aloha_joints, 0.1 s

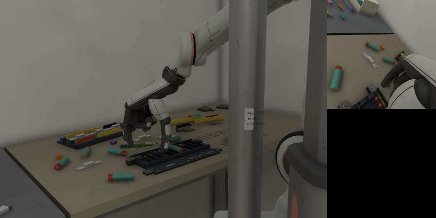R joints -44 -15 132 19 37 -55, 327 361 865, 2 0 -100, 35 94 0, 57, tips 21 13 177, 21 120 178, 9 62 105, -14 57 93, -30 56 84. Torso joints 334. Base. Camera -549 246 1149, 98 7 -21, 7 -100 -3
[-0.768, -0.265, 2.301, 0.328, 0.646, -0.968, 0.42, 0.021, 0.013, 0.177, 0.021, 0.120, 0.178, 0.009, 0.062, 0.105, -0.014, 0.057, 0.093, -0.030, 0.056, 0.084, 0.334, 0.000, 0.000, 0.000]

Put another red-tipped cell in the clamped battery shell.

[-0.823, -0.247, 2.291, 0.423, 0.706, -1.159, 0.42, 0.021, 0.013, 0.177, 0.021, 0.120, 0.178, 0.009, 0.062, 0.105, -0.014, 0.057, 0.093, -0.030, 0.055, 0.085, 0.334, 0.000, 0.000, 0.000]
